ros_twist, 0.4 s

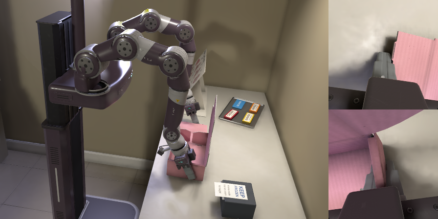R 474 -202 825, 44 6 -89, -3 -100 -8, 13. L 477 201 822, 45 -25 -86, -3 -96 26, 0. Base. Camera 443 -1275 1667, -9 88 -46, 99 14 8

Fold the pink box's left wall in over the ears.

right_twist: {linear: {x: -0.002, y: 0.003, z: 0.000}, angular: {x: -0.21, y: 0.01, z: 0.00}}
right_gripper: {position: 0.004}
left_twist: {linear: {x: -0.002, y: -0.091, z: 0.097}, angular: {x: -0.13, y: 0.00, z: 0.00}}
left_gripper: {position: 0.000}
cmd_vel: {linear: {x: 0.000, y: 0.000}, angular: {z: 0.000}}
